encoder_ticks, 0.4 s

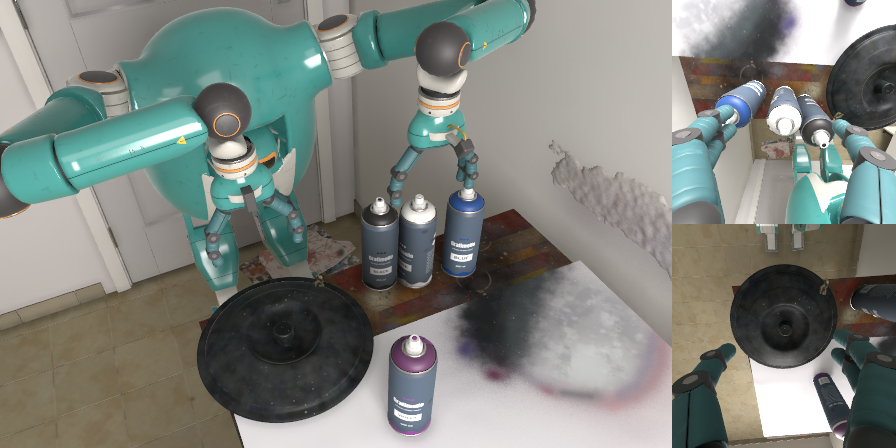R joints 119 58 -66 111 107 -96 -7, 434 -74 209, 1 5 -100, 1 100 5, 109, tips 0 -64 146, 12 62 147, -12 62 147. L joints 122 78 -72 108 110 -98 149, 467 216 235, 1 0 -100, -3 -100 0, 109, tips 0 64 146, 12 -62 147, -12 -62 147. Torso joints 391. Camera 1086 -203 817, -69 28 -66, 41 91 -5
3407,2705,1300,3315,3261,959,1974,109,0,-64,146,12,62,147,-12,62,147,3438,2930,1232,3282,3301,928,3742,109,0,64,146,12,-62,147,-12,-62,147,391

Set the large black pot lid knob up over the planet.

3284,2861,1353,3407,3250,1083,1915,83,0,-53,146,12,44,147,-12,44,147,3484,2772,1228,3233,3288,932,3791,84,0,54,146,12,-45,147,-12,-45,147,391
